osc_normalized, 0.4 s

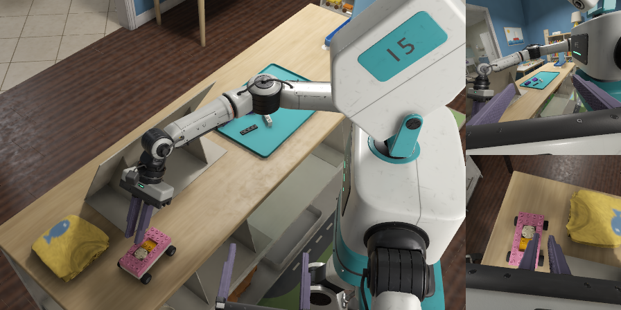R 631 95 77, 19 46 -87, 92 -39 0, 20. L 281 225 303, 5 -100 -7, -100 -5 0, 128. Base. Camera 257 709 1099, 13 -67 -73, -98 -20 0

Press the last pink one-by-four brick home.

[0.020, 0.014, -0.077, -0.010, 0.002, -0.009, 0.68, 0.000, 0.000, 0.000, 0.000, 0.000, 0.000, -1.00, 0.000, 0.000, 0.000]
